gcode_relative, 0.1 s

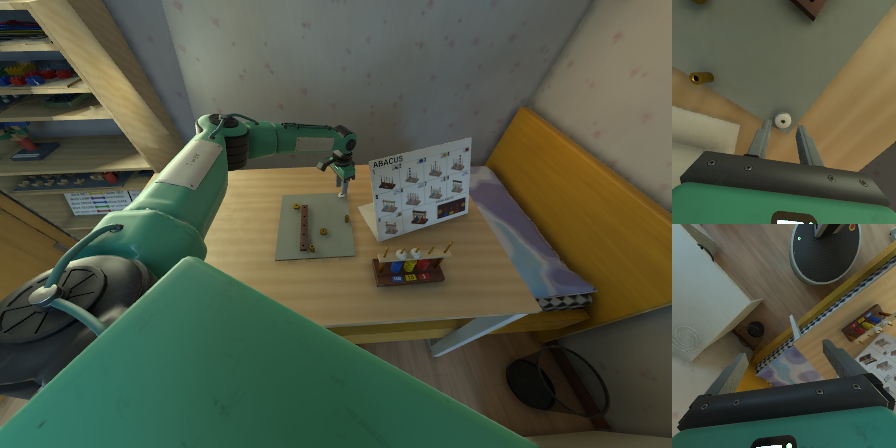R 375 -418 463, 0 0 -100, 0 100 0, 110. L 733 318 58, 0 1 -100, 57 82 1, 37. Base. Head 27 51. Camera 123 34 661, 56 29 -78, 45 -89 0

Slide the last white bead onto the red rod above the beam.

T2 G91 G1 X-0.1 Y-0.1 Z-2.4
